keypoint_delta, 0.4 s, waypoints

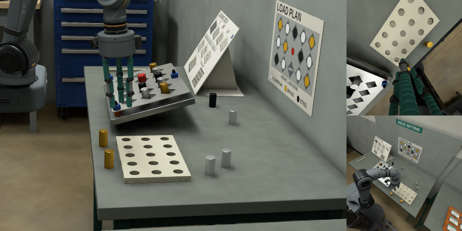R -125 513 1559, 8 100 2, 5 2 -100, 38. Base. Camera 1483, 2 33 94, 100 -5 0

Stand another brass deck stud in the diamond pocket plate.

R492526378481501496481499496
